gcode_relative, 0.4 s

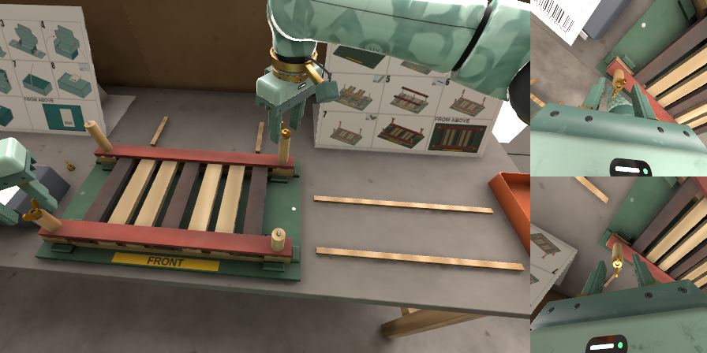R 544 0 966, 1 2 -100, -76 65 1, 46. L 346 409 937, -1 0 -100, 53 -85 -1, 46. Base. Head 5 52. Camera 172 7 1292, 61 5 -79, 9 -100 0

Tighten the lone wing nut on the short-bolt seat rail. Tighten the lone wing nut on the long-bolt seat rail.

T1 G91 G1 X0.0 Y0.0 Z0.1 A-0.5 B-0.3 C51.4 S46.1
T2 G91 G1 X0.5 Y0.1 Z0.2 A0.5 B-0.3 C51.5 S46.1
